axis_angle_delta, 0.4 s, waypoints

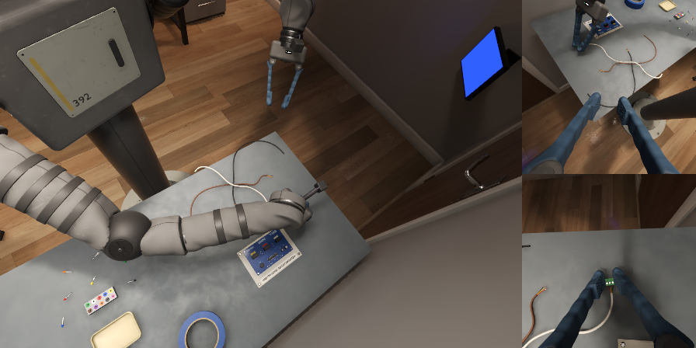R 583 212 23, 7 55 -83, 99 -13 0, 14. L 341 358 180, 32 -55 -77, -87 -50 0, 30. Camera 574 -141 769, -18 42 -89, 78 62 13

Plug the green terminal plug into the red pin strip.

right position: -0.8 -4.5 4.1; rotation: 0.01 -0.01 -1.00 27.7; gripper: 0.0
left position: 0.0 0.0 0.0
